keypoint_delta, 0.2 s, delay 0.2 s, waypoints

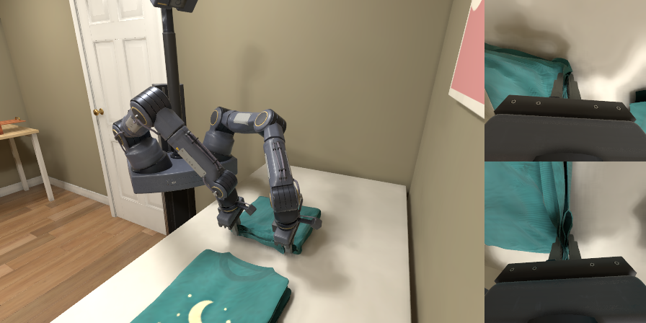R -22 559 821, 17 94 29, -46 33 -82, 11. L 151 560 724, 16 94 29, -45 33 -83, 8. Base. Camera 580, 0 34 94, 100 1 0

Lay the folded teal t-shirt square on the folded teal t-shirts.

R504472507496503493501499501 L506474508499499503495502495 B500500500
